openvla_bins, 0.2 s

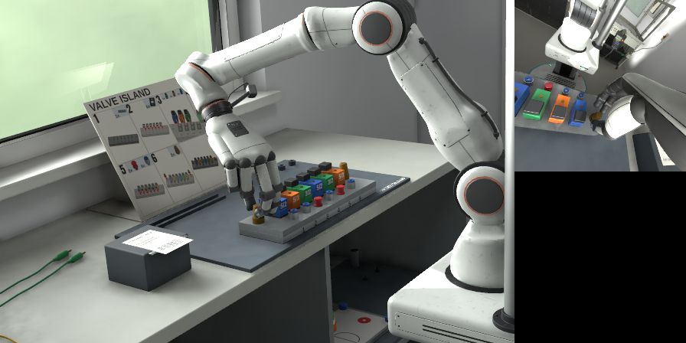R 0 68 1767, 10 94 33, 56 22 -80, 28, tips 20 44 177, 34 97 179, 9 90 178, -14 56 90, -30 55 81. Base. Camera 656, -8 -95 -29

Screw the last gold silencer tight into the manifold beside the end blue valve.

127 118 124 128 128 128 43 128 128 128 128 124 127 128 128 128 128 128 129 128 128 128 128 128 128
